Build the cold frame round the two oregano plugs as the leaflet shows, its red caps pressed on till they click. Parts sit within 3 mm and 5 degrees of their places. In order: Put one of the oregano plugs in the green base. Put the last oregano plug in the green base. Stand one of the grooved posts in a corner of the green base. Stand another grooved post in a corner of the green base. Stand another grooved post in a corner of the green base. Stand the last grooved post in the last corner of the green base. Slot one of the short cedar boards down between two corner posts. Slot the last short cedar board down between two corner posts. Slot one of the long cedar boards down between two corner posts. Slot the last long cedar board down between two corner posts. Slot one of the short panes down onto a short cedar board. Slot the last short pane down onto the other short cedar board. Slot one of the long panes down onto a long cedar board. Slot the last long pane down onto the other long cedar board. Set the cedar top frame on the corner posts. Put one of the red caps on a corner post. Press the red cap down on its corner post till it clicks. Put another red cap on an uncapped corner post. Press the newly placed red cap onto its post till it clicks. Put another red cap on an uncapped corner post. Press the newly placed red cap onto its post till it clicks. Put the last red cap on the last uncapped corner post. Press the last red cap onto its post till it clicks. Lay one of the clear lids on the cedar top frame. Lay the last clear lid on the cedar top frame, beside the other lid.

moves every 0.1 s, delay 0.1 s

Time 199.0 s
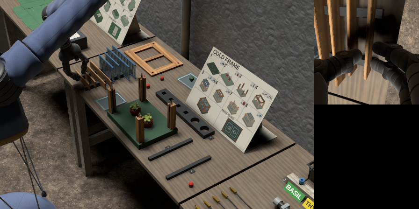C538 R408851767524596516420529448012t500482677i515517678m485516678e456702704

R498510500t500505500i500495500m500495500
Rt500505500i500495500m500495500
Rt500500499i500495500m500495500
R499499500t500502499i500499500m500499500
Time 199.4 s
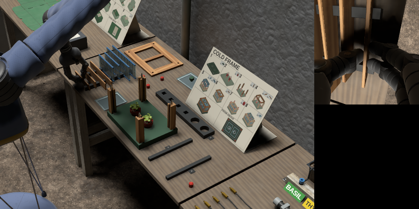C538 R408855767525596516420529447004t500486678i515512678m485511678e456706707

Rt500508497i500496498m500496498
Rt500514494i500493496m500493496
R499497500t500517493i500489495m500489495
R499488500500501500500e499491495
R500477499501502500500e501483488
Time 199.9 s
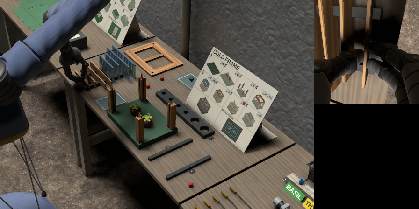C538 R408855767524596516420529447002t500487677i515511678m485511678e457706706

R508469493501506502500e510481475
R517466485501512504500t500514494e520481462
R528464477502519506500e528483449
R535465471503523507500e533486439
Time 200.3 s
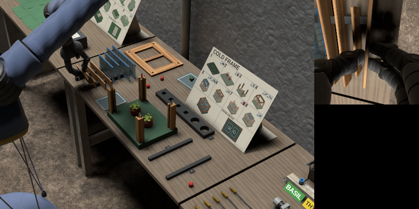C538 R412843764523596515414527456001t500488676i515511678m485511678e460697696

R539467468502527508500e533489433
R539469468502529508500e530493433
R538471468501530508500e526496434
R538472469501530508500e522497435
